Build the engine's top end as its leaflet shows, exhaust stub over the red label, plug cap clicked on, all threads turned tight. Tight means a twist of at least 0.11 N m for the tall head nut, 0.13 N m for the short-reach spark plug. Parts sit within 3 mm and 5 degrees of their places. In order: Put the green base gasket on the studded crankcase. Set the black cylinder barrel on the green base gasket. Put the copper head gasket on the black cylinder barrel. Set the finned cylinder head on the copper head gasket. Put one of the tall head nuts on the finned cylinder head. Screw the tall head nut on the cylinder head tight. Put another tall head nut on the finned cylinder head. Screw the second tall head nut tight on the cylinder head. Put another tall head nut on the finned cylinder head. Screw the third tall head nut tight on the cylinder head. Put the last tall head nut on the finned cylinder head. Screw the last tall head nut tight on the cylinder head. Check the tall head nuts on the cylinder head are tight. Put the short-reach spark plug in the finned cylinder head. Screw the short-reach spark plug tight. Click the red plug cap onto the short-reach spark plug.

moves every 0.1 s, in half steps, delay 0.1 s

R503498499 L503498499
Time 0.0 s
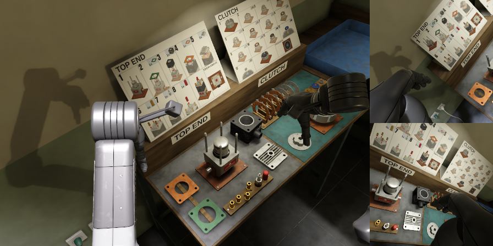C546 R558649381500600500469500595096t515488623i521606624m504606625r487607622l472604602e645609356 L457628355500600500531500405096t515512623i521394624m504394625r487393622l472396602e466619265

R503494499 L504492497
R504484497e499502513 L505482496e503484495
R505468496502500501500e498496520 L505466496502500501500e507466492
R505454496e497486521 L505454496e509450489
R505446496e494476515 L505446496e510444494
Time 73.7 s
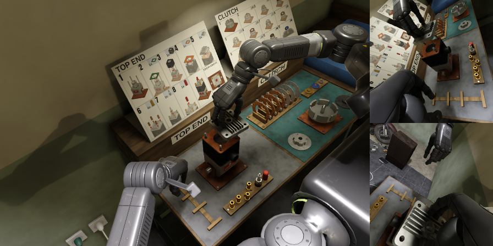C546 R515666408500600500417500444040t515519624i523574625m506574626r490542556l478542550e610627443 L477673355500600500463500407013t515473625i515434625m506457574r490460566l479461560e457630256

R481524495
R498518499500496503500
R504506501
hold
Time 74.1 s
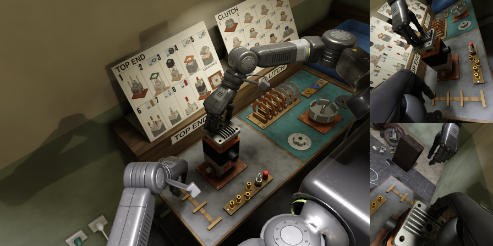C546 R510671407500600500422500438040t515519624i523574625m506574626r490542556l478542550e603630442 L477673355500600500463500407013t515473625i515434625m506457574r490460566l479461560e457630256

R503496500500500500500
R501496498
hold
R503498500
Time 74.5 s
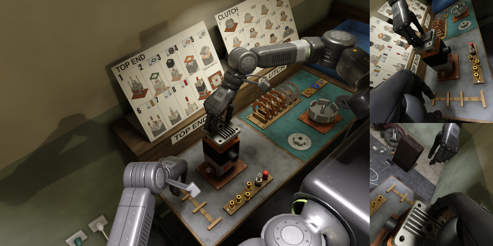C546 R510671407500600500422500437040t515519624i523574625m506574626r490542556l478542550e603630442 L477674355500600500463500407013t515473625i515434625m506457574r490460566l479461560e457630256

R504502498
R504506498
R503508500
R503510500
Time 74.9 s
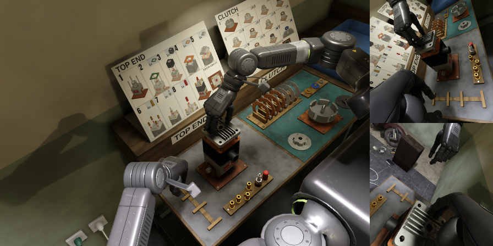C546 R510672407500600500422500437040t515519624i523574625m506574626r490542556l478542550e603631442 L477673355500600500463500407013t515473625i515434625m506457574r490460566l479461560e457630256

R503514500
R503522500
R504526501
R503524500
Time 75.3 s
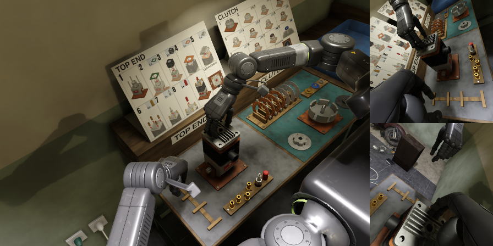C546 R510676407500600500422500438040t515519624i523574625m506574626r490542556l478542550e603632442 L477673355500600500463500407013t515473625i515434625m506457574r490460566l479461560e457630256

R503514500
hold
R503498500502500501500
hold
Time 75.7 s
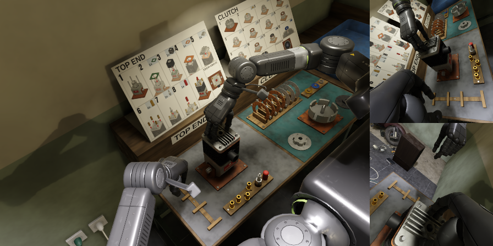C546 R510679407500600500422500437040t515519624i523574625m506574625r490542556l478542550e603635442 L477673355500600500463500407013t515473625i515434625m506457574r490460566l479461560e457630256

hold
R503500500t501529492i499484497m500485495r500501500 L513506503500498500500
Rt500510498i500495499m500495498 L525518507498494499500
R504498498t500499500i500501500m500501500r500499500 L545538515498488499500e491504518
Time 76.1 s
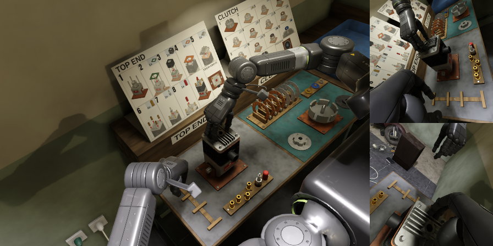C546 R510679407499600501422500438040t515519625i523574626m506574625r490542556l478542550e603635442 L478674355500600500464500407013t515473625i515434625m506457574r490460566l479461560e457630256

R506496499t500499500r500499500 L559556518498482499500
R504488501t500499500i500502500m500502500 L573570527497474498500
R506476502t500499500i500502500m500502500 L580578527495468496500
R516452505500504500500t500494500i500506500m500505500r500500501l500499501 L584578533492464497500
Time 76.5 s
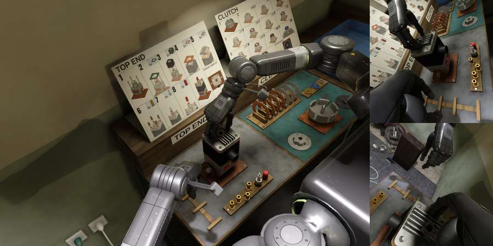C546 R510679407499600501422500438045t515516625i523577626m506577626r490542556l478542550e603634442 L488686359502600498476499403013t515473625i515434625m506457574r490460566l479461560e455632262

R535438510500508500500t500490500i500510500m500510500r500498503l501497503 L582576531493462499500
R570448521500516500500t500490500i500511500m500510500r500499506l500499504 L582576531494464501500
R599470532500522500500t500494500i500506500m500506500l501498504e608478508 L585576528498464503500
R619488540498528499500i500501500r500500503l500499505e634486501 L578574523501470506500
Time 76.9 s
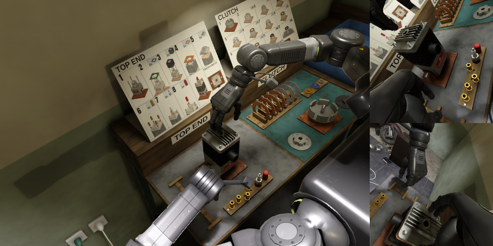C546 R518669410499600501418500443065t515507625i523587626m506587626r490540561l478540554e609630443 L503701364504600494499494400013t515473625i515434625m506457574r490460566l479461560e451644279

R623494541498530499500r500500502e640488490 L569570513505474507500
R624494539498532499500t500501500r500500502l500501503 L546556500508484506500
R620496538500532500500r500500502l501500502 L523540490511490506500
R618496537500532500500r500500502 L506520489
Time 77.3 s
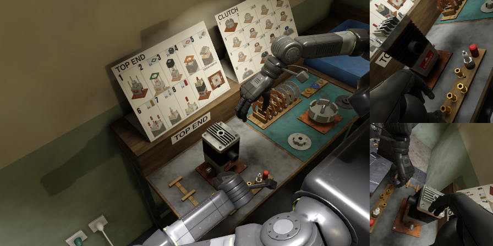C546 R541668418500600500408500461067t515506625i523587626m506587626r490540564l478539558e635628442 L515713367501600497514497401013t515473625i515434625m506457574r490460566l479461560e455660294

R616498537500532500500r500500502
R612502535498528499500
R601508533498522499500
R567520522500514497500
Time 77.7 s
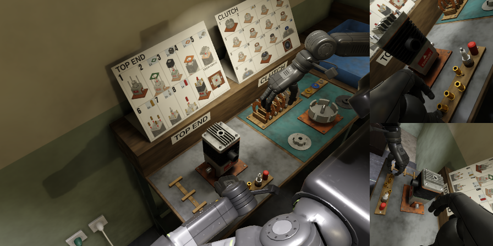C546 R563668425499600500402499480066t515506625i523587626m506587626r490540566l479539559e661628431 L515715366500600500515500401013t515473625i515434625m506457574r490460566l479461560e456663292

R534528512500508497500
R506522502
hold
R496500499
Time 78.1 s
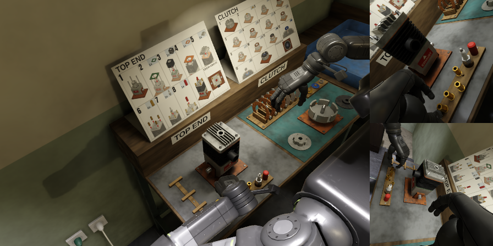C546 R570673428500600500401500484066t515506625i523587626m506587626r490540566l479539559e670629425 L516715366500600500515500401013t515473625i515434625m506457574r490460566l479461560e456663292

hold
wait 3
R496498499 L497500498
hold
hold
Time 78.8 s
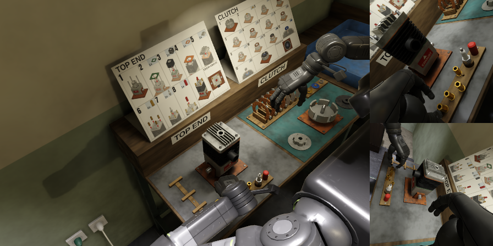C546 R569673428500600500401500484066t515506625i523587626m506587626r490540566l479539559e669629425 L515715366500600500515500401013t515473625i515434625m506457574r490460566l479461560e456663292

hold
hold
Rt500498500i499503500m500495498
Rt500492500i497509500m499480490
Rt500486499i494514499m499461470
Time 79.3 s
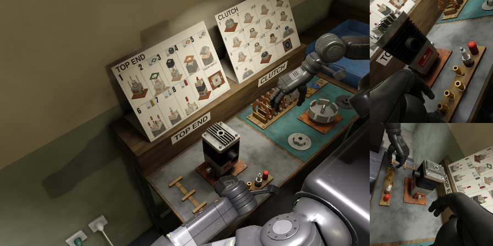C546 R569673428500600500401500484066t515505625i523589626m506584624r490540566l479539559e669629426 L515715366500600500515500401013t515473625i515434625m506457574r490460566l479461560e456663292

Rt501485499i494513499m500464456
Rt501489498i495509498m501480462
hold
Rm501499493
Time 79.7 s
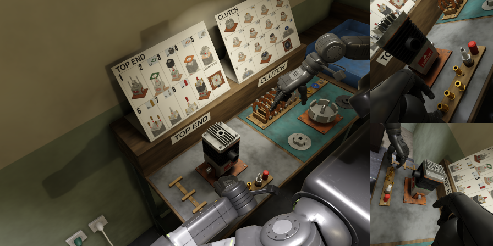C546 R569673428500600500401500484070t515489623i516604624m506544578r490540566l479539559e669629426 L515715366500600500515500401013t515473625i515434625m506457574r490460566l479461560e456663292

hold
Rm500500499
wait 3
Rt500511502i500489502 L500508500
R498500499t500517502i500484502 L500516500
Rt500517501i500484501 L501526498
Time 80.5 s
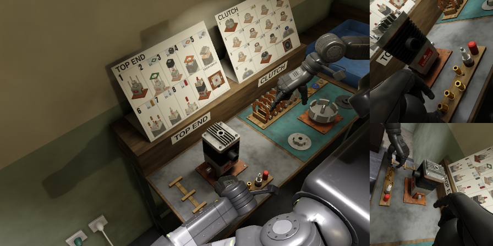C546 R569673428500600500401500484068t516490623i515603624m506544574r490540566l479539559e669629426 L515716366500600500515500401013t515473625i515434625m506457574r490460566l479461560e456663292

Rt500512500i500488500 L500530500e501508498
R500500500t500511500i500489500 L500526500
Rt500514500i500488500 L500518500
R500500500t500513500i500488500
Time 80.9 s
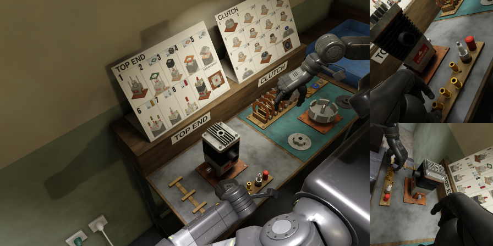C546 R569673428500600500401500484039t516509624i515583626m506544574r490540566l479539559e669629426 L515721366500600500515500401013t515473625i515434625m506457574r490460566l479461560e457665292

Rt500510500i500488500
Rt500508500i500494500
Rt500502500i500494500
Rt500503500
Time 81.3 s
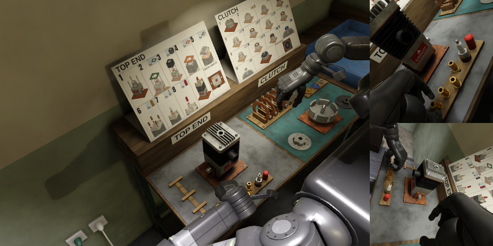C546 R569673428500600500401500484019t515523625i515569626m506544574r490540566l479539559e669629426 L515722366500600500515500401013t515473625i515434625m506457574r490460566l479461560e457665292

Rt500503499i500495499
Rt500502500i500499500 Lt500493499i501505500
Rt500502500
Li500505500
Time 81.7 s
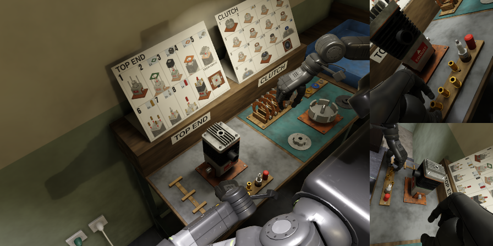C546 R569673428500600500401500484013t516527624i516565625m506544574r490540566l479539559e669629426 L515722366500600500515500401011t515471625i515435625m506457574r490460566l479461560e457665292

Lt500496500i500505500
Li500505500
Lt499499500
Lt500493497i501508497m500500499r500500499l500500499
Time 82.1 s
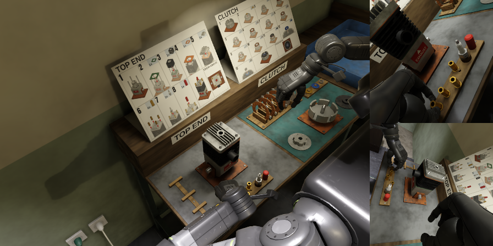C546 R569673428500600500401500484013t516527624i516566626m506544574r490540566l479539559e669629426 L515722366500600500515500401003t515466625i516440626m506457574r490460566l479461560e457665292

Lt502484494i503515494m500500497r500500497l501500497
Lt503478491i504520491
Lm500500497r500500497l501499497
L498494499t503479492i503521491m500500497r500500497l501500497
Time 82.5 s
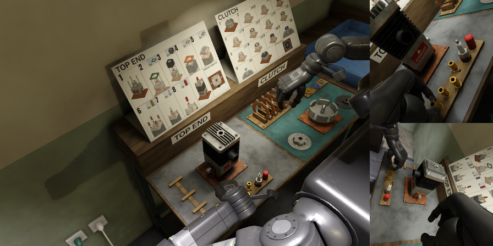C546 R569673428500600500401500484013t516527624i516566626m506544574r490540566l479539559e669629426 L515722366500600500515500401000t515465624i517442625m506457572r490460564l479461557e457665292

L500484497m500500497r500500497l500500498
L498466503498498499500m500500497r500500497l500500498
L495444513490492497500
L493420522485478496500t504479492i504520491m500500497r500499497l500499498
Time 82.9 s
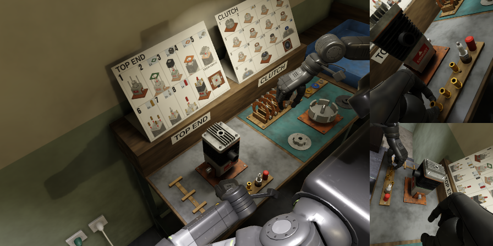C546 R569673428500600500401500484013t516527624i516566626m506544574r490540566l479539559e669629426 L515719366500600499515499401000t515464624i516442625m506456568r491460560l479461554e457664292

L495396526480462500500e497472602
L498382522482446504500m500500497l500499498e508470626
L503372515485434509500m500499498r499499499e517452650
L503380510494432511500e523430643
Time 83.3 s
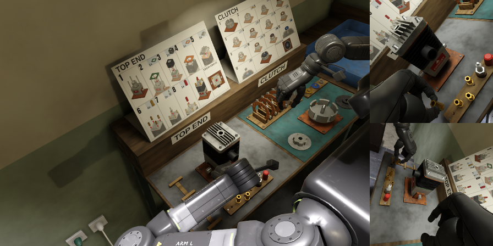C546 R569673428500600500401500484013t516527624i516566626m506544574r490540566l479539559e669629426 L514702370502599489536489407000t514464623i520443625m506456565r491459557l479460552e456659308

R500498497 L500394510500434513500t506479492i500521491m500499499r499499499l500499499e513380627
L494408511504438511500e514338600
Re499500502 L484414523507430511500e519324576
L469414547513416510500i502521491r500498499e533330559
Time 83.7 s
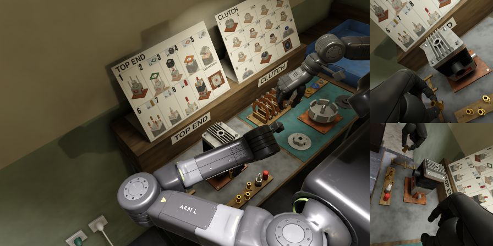C546 R569673428500600500401500484013t516527624i516566626m506544574r490540566l479539559e669629426 L515682372501599488571491430000t516464624i517442625m506455563r490459556l478458551e459640331

L458426574515406507500e543354546
L452450594512406504500e552376541
L449472605509412502500i495523489e561400542
L448482612506422502500t508482492i493523488e570418547
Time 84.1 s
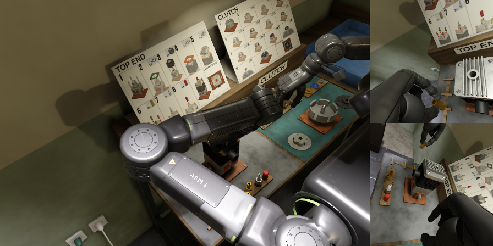C546 R569673428500600500401500484013t516527624i516566626m506544574r490540566l479539559e669629426 L508668385500600497598499480000t514462623i527444625m506455563r490457556l478458551e466611341

L450492606504434501500t512482492i496523488e572444551
L457504594503446500500i501521491e562482551
L469518565503462500500i502519492e541512542
L483528532502480501500t500478492i503517493
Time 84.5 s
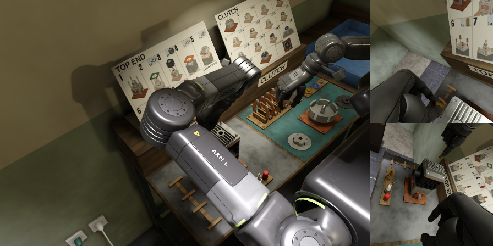C546 R569673428500600500401500484013t516527624i516566626m506544574r490540566l479539559e669629426 L499667405501600499597500526001t522465624i516443625m506455563r490457556l478458551e479600350

L492526507502492501500t497480493i504519492
hold
Lt496481493i503521491
Lt498480492i499522490
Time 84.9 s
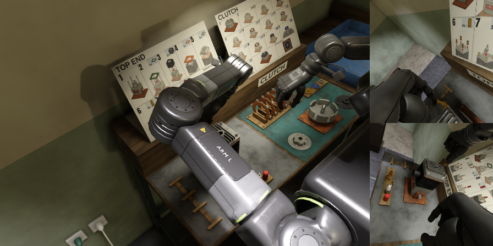C546 R569673428500600500401500484013t516527624i516566626m506544574r490540566l479539559e669629426 L497671410500600500594500535000t522464624i522442626m506455563r490457556l478458551e482603354

Lt502479491i497523489
Lt506480492i500522490
Lt504479491i504520491
L501498496
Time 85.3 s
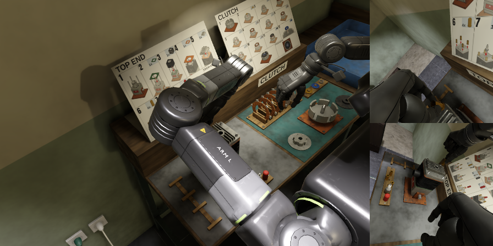C546 R569673428500600500401500484013t516527624i516566626m506544574r490540566l479539559e669629426 L497671410500600500594500535000t519464624i516442625m506455563r490457556l478458551e481603354

Lt499480492
hold
hold
L501498496493498499500i501522490e512496507
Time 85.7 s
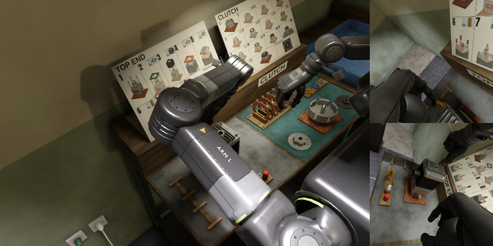C546 R569673428500600500401500484013t516527624i516566626m506544574r490540566l479539559e669629426 L497671410500600500594500535000t520463624i518442626m506455563r490457556l478458551e481603354

L501500496486498499500
L501500496480500500500e530494521
L502500497480500500500t504481492i495523488
Lt508481492
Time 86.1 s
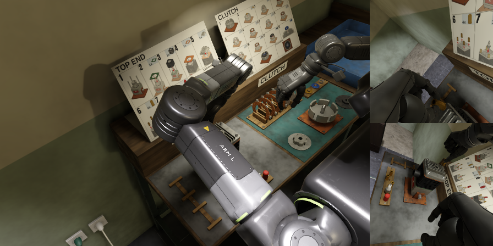C546 R569673428500600500401500484013t516527624i516566626m506544574r490540566l479539559e669629426 L497672409501600492593502536000t514462623i527444625m506455563r490457556l478458551e484603356

Lt504486495i495514494m500500499
L498498496498500499500t504487495i500511495e506496502
Lt503505503i498492503m500501511r500503510l501503509
Lt503502503i499496503
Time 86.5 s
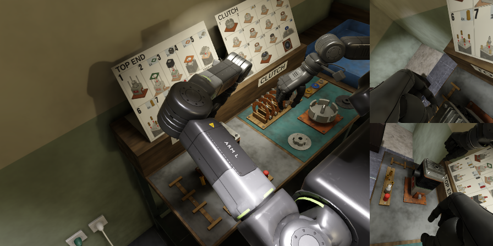C546 R569673428500600500401500484013t516527624i516566626m506544574r490540566l479539559e669629426 L498672409501599486593504535000t511458622i517450623m507455562r490457556l478458551e486603357

Lt503500502
Lt501496501i500502501r500500503
Lt501497499i501504499
Lt502488495i502513495m500500498r500500498l500499498
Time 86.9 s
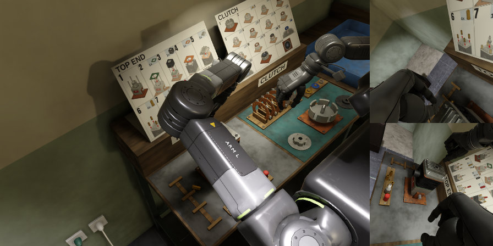C546 R569673428500600500401500484013t516527624i516566626m506544574r490540566l479539559e669629426 L497672409501599486593504535000t514459625i516446626m506456574r490460566l479461560e487602357

Lt503479491i504521491m500500497r500500497l501500497
L500494497502502501500t502483493i503517493r500500498l501500498
L499480494502504501500t501495497i501506497m500501500l501500500
L495476486505516504500t501510500i499491500m500500502r500500502l500500502
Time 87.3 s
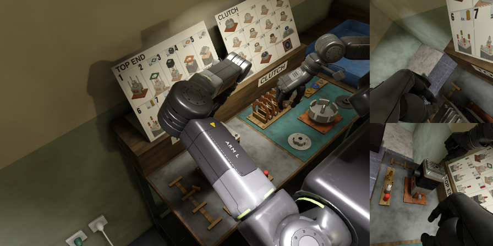C546 R569673428500600500401500484013t516527624i516566626m506544574r490540566l479539559e669629426 L497671409501599486594504535000t514457624i518448625m506456571r490460563l479461557e487602357

L484494462505540509500t500517500i498484500m500500503
L476522440508564516500t500515501r500500502
L473544431507580521500i499491501l500500501e450474443
L478552434504586524500t500503500
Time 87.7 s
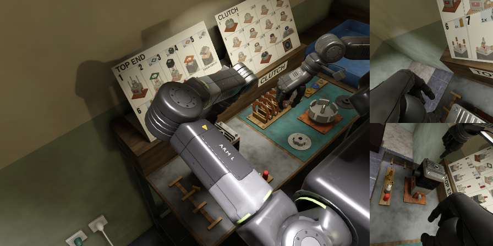C546 R569673428500600500401500484013t516527624i516566626m506544574r490540566l479539559e669629426 L494672402490599491599510507012t515472624i516434625m507456574r490460566l479461559e481598351

L483556441499588527500e457508461
L484554446495586529500t500499500e456522465
L484554449491584531500e464520472
L484556452487584533500e462530470
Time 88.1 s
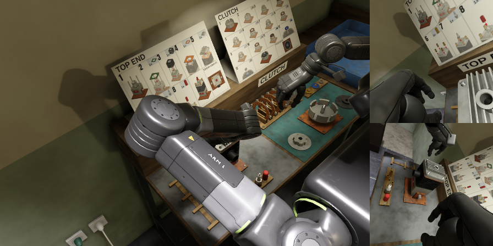C546 R569673428500600500401500484013t516527624i516566626m506544574r490540566l479539559e669629426 L489682392471596502584527453014t515473624i515432626m507456574r490460566l479461560e473598343

L487556455483582535500e452558465
L490560461479580537500e439580455
L492566468476578540500e441588452
L496574476472576542500e451592452
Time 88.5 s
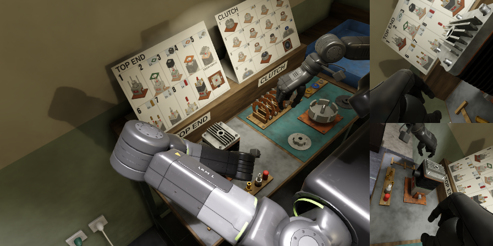C546 R569673428500600500401500484013t516527624i516566626m506544574r490540566l479539559e669629426 L486693384453587511541532415014t515473624i515432626m507456574r490460566l479461560e464607336

L501580483470574542500e465586457
L505586491467570545500e473584466
L508590499465564544500e489582481
L510590503469552539500e498580493
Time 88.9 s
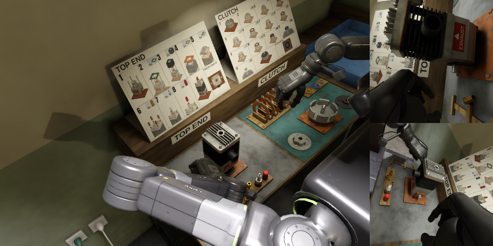C546 R569673428500600500401500484013t516527624i516566626m506544574r490540566l479539559e669629426 L486709382437575520489517402014t515473624i515432626m507456574r490460566l479461560e457623328

L511568506479534527500e499564494
L506544505489518514500e499550489
L503520502e499528492
hold
